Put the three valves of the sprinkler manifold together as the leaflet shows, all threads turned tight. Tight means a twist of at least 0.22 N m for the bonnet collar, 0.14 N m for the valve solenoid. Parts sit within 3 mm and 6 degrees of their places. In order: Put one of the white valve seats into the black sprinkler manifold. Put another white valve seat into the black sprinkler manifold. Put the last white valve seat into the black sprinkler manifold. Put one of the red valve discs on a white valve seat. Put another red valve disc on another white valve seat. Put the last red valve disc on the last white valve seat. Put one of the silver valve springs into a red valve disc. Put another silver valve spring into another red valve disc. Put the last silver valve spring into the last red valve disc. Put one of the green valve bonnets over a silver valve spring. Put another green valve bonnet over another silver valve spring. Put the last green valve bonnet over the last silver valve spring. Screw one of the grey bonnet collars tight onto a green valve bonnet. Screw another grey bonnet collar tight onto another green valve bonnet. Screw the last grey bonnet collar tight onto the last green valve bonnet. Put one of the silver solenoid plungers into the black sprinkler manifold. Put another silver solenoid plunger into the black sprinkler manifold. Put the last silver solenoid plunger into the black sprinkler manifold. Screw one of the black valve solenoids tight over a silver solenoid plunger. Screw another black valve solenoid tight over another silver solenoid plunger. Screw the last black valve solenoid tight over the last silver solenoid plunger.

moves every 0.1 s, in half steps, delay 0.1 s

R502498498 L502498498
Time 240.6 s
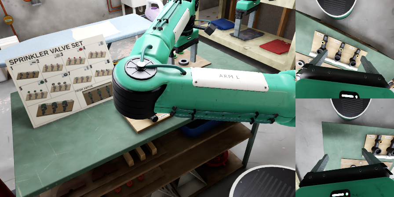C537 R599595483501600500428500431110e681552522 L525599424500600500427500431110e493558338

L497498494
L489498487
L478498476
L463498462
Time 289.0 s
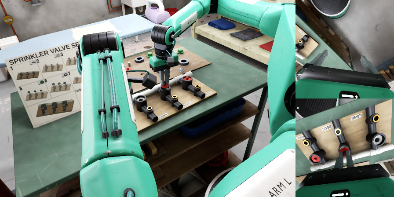C537 R510634451500600500408500461011e572569520 L475599352500600500462500408110e497562263

hold
R504500500
R504504500
R502506500
R502508500
R502508500
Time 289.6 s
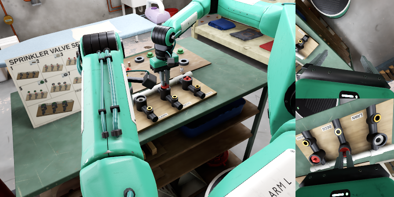C537 R510635451500600500408500461011e572569520 L475599352500600500462500408110e497562263

R502508500
R502508500
R502508500
R502508500
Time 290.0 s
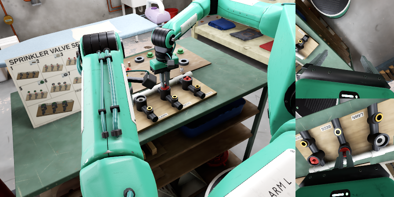C537 R510637451500600500408500461011e571570520 L475599352500600500462500408110e497562263

R502508500
R502506500500500500510
hold
hold
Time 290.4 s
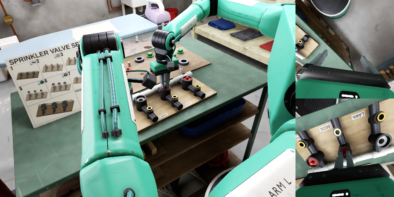C537 R510639451500600500408500461014e571571520 L475599352500600500462500408110e497562263

hold
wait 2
R498488504
R495476510
R483468527
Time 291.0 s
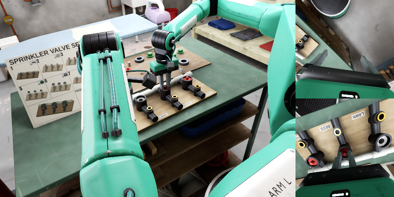C537 R509637452500600500408500461021e572570520 L475599352500600500462500408110e497562263

R469468547500500500503
R453478572
R443490587500500500504e508498505
R437502596e500500500
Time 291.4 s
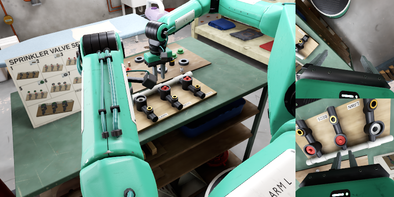C537 R501632464501600500408501461025e574569521 L475599352500600500462500408110e497562263

R434508600500500502500
R434514598
R434516598502500502505
R434518598
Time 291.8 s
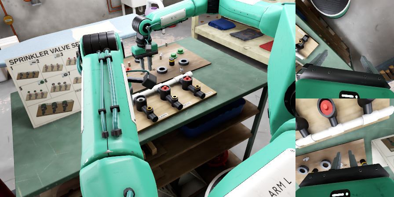C537 R488634483501600499408500461025e573570521 L475599352500600500462500408110e497562263

R434518600
R434518598
R435518596
R440516587
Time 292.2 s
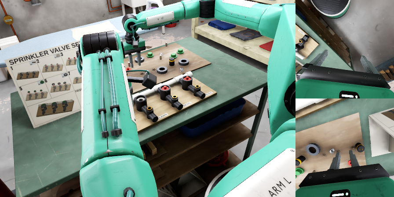C537 R472639508501600499408500461030e563575514 L475599352500600500462500408110e497562263

R451512574
R467508551
R479504532
R491502513
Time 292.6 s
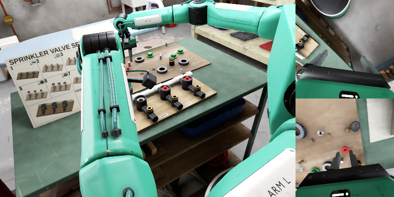C537 R462642522500600499408500461030e553577505 L475599352500600500462500408110e497562263

hold
hold
hold
hold
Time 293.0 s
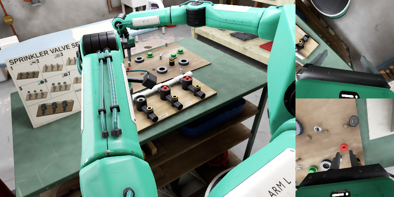C537 R461642523500600500408500461030e553578505 L475599352500600500462500408110e497562263

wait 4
R504502498
R504510498
R504522500
R506530501
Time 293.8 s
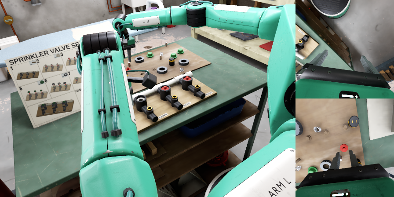C537 R461643523500600500408500461030e553578505 L475599352500600500462500408110e497562263

R506534501
R504532500
R504526498
R504516498
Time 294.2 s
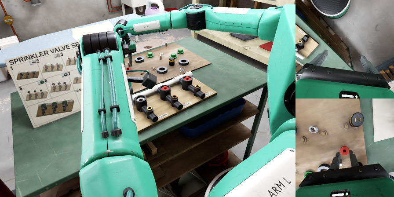C537 R462650523500600500408500461030e553582504 L475599352500600500462500408110e497562263

hold
hold
R502498500500500500477
hold
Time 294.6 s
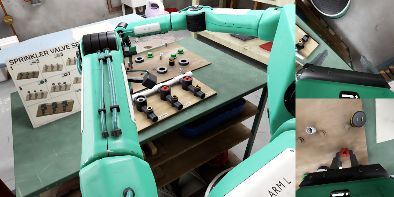C537 R462653523500600500408500461030e553583504 L475599352500600500462500408110e497562263

hold
hold
hold
hold
R504486498
